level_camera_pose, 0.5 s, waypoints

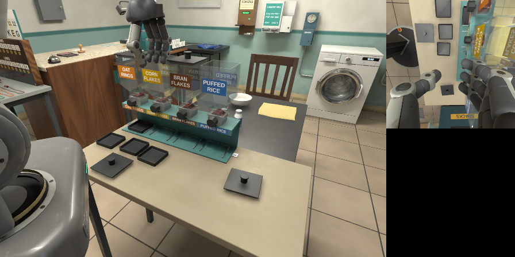R -141 138 722, 2 100 3, 51 -4 86, 40, tips 0 -33 176, 30 30 178, 0 31 178, -30 30 178. Base. Camera 512, 0 48 88, 100 0 0
R465534430502600503551496586040t500500500i500500500m500500500r500500500 B500500500

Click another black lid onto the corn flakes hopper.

R431564412501600502550498587041t500499500
